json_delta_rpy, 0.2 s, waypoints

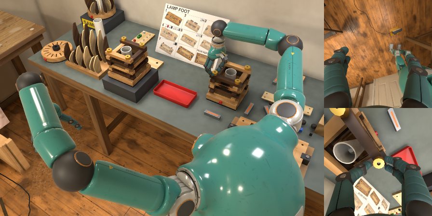R 511 -328 189, 0 0 -100, 11 99 0, 30, tips 0 -25 146, 12 23 146, -12 23 147. L 401 457 358, 0 -1 -100, 0 -100 1, 126, tips 0 75 145, 12 -74 147, -12 -74 147. Base. Camera -316 449 1112, 60 -34 -73, -53 -84 -5

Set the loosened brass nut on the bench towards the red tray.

{"right": {"position": {"x": -0.9, "y": 0.5, "z": 0.0}, "rotation": {"roll": 0.0, "pitch": 0.0, "yaw": -29.0}, "thumb": {"thumb_x": 0.0, "thumb_y": 0.1, "thumb_z": 0.1}, "index": {"index_x": 0.0, "index_y": 0.1, "index_z": -0.1}, "middle": {"middle_x": 0.0, "middle_y": 0.1, "middle_z": -0.1}}, "left": {"position": {"x": 0.1, "y": 0.0, "z": 0.0}}, "base": {"forward": -0.1, "left": 0.1, "turn_left": 0.0}}
